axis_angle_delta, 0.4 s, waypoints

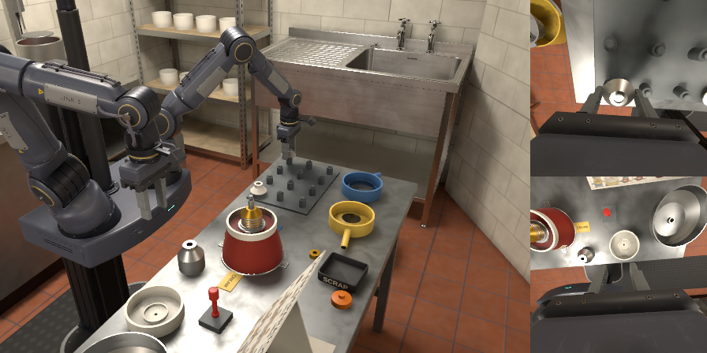R 401 -227 316, 0 0 -100, 1 -100 0, 40. L 342 578 70, 0 0 -100, 1 -100 0, 57. Base. Camera 977 -809 839, -41 77 -50, 88 47 -1

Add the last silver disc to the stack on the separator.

right position: 0.0 -0.1 0.0; rotation: 1.00 0.02 0.03 0.1
left position: 3.4 -13.5 7.0; rotation: -1.00 -0.01 0.00 4.6; gripper: 5.2
base: 0.0 0.0 0.0
